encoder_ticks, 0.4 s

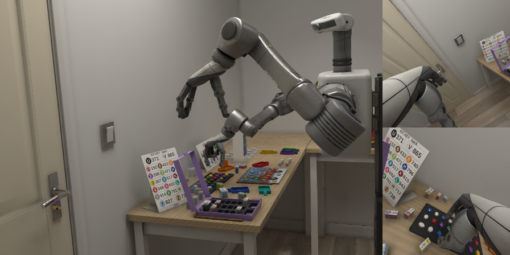R joints 55 60 -74 123 31 -74 93, 619 -202 124, 1 7 -100, 99 -14 0, 29, tips 14 20 134, 16 82 135, 7 47 80, -11 44 71. L joints -18 85 62 130 96 -96 32, 394 515 455, 0 0 -100, -100 0 0, 104, tips 9 10 133, 25 -112 135, 7 -113 135, -11 -113 131. Torso joints 751. Base. Camera -14 1653 609, 36 -92 -16, -93 -36 -6
2674,2733,1208,3444,2399,1208,3108,29,14,20,134,16,82,135,7,47,80,-11,44,71,1849,3011,2749,3523,3136,958,2413,104,9,10,133,25,-112,135,7,-113,135,-11,-113,131,751,0,0,2048

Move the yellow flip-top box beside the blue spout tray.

2652,2604,1185,3415,2365,945,3343,29,14,20,134,16,82,135,7,47,80,-10,43,71,1849,3012,2749,3523,3137,957,2414,104,9,10,133,25,-112,135,7,-113,135,-11,-113,131,750,0,0,2048
